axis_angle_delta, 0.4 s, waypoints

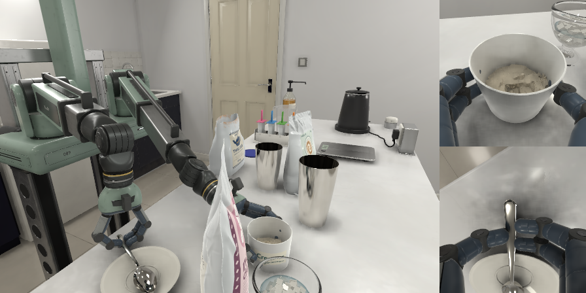R 518 -334 16, 3 -11 -99, 39 92 -9, 5, tips 0 -13 130, 12 10 130, -12 8 131. L 806 -205 38, 89 -24 -38, -27 -96 -3, 81, tips 0 53 145, 12 -47 146, -12 -43 147. Camera 943 -657 415, -45 83 -33, 88 47 -2

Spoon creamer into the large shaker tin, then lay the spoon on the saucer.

right position: 0.0 0.0 -0.1; gripper: 0.2; thumb: 0.0 0.1 -0.1; index: 0.0 -0.1 0.0; middle: 0.0 -0.1 0.0
left position: 0.0 0.0 0.0; gripper: 6.6; thumb: 0.0 -0.3 0.0; index: 0.0 0.2 0.0; middle: 0.0 0.2 0.0
